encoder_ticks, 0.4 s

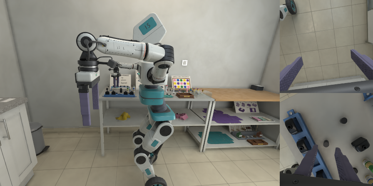R joints 59 86 -53 110 -90 96 56, 372 -449 105, 0 0 -100, -53 -84 0, 45. L joints -12 115 11 72 114 -95 -12, 386 600 244, 0 0 -100, 0 100 0, 128. Torso joints 317. Base. Camera 254 1079 469, -11 -96 -28, -99 10 4
2715,3023,1448,3299,1021,3142,2683,45,1909,3358,2169,2866,3348,967,1912,128,317,0,0,2048

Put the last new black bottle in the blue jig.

2673,3166,1429,3238,1081,3069,2933,45,1909,3358,2169,2866,3347,968,1912,128,317,0,0,2048
